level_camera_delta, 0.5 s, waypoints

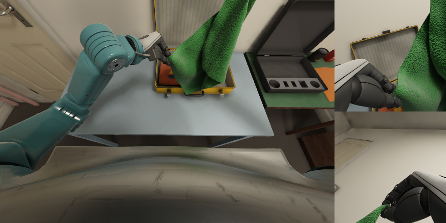R 199 73 345, -63 46 63, -32 -89 33, 0, tips 15 42 124, 21 56 125, 5 49 123. L 1 291 332, 53 84 14, -10 22 -97, 0, tips 15 -40 126, 23 -53 127, 4 -49 127. Base. Head 1 66. Camera 554, 0 91 41, 100 0 0

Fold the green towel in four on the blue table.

R499503518499528499500t502512495i499490496m499500500 L464469522509503511501t501480493i497514495m501507497 B500500500
